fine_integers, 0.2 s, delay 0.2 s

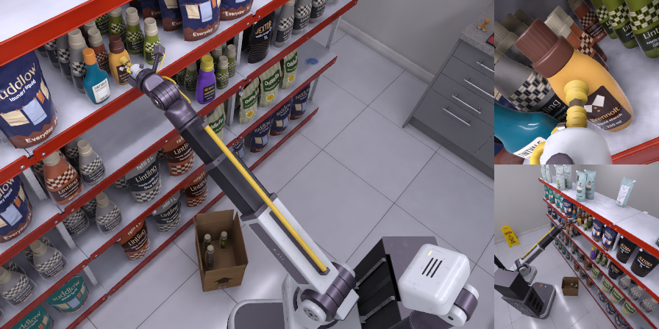R 661 -585 1492, 67 -74 -5, -68 -58 -44, 0. Camera 436 368 2390, -11 -55 -83, -99 5 10
66106,-58482,149166,16817,-12725,19680,0

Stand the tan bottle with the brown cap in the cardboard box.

66129,-58451,149472,16758,-12701,19745,0
